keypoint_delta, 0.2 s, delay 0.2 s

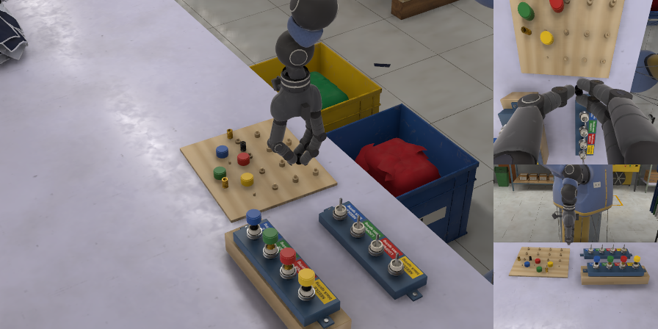R 61 1096 1408, 1 100 0, 90 -1 44, 1, tips 0 -13 176, 15 11 178, -15 11 178. Base. Camera 2124, -3 62 78, 100 4 0

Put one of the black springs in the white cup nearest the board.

R568499418506500501497500498t500501500i500500500m500500499 B500500500
